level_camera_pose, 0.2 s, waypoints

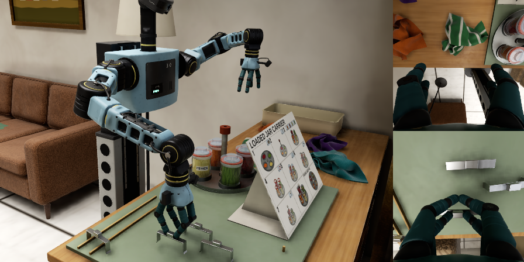R -37 537 822, 0 100 0, 83 0 -55, 0, tips 19 -6 131, 19 7 130, -19 16 131, -19 -19 131. L 245 302 1585, 0 100 0, -52 0 -86, 112, tips 19 66 131, 19 -66 131, -19 -66 131, -19 66 131. Base. Camera 611, 1 31 95, 100 -3 0
R491634456500600500583500445000t500500500i500500500m500500500r500500500 L561575646500600500448500414112t500500500i500500500m500500500r500500500 B500500500

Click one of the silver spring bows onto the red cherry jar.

R491635456500600500583500445000t500501499i500497498m500495498r500505499
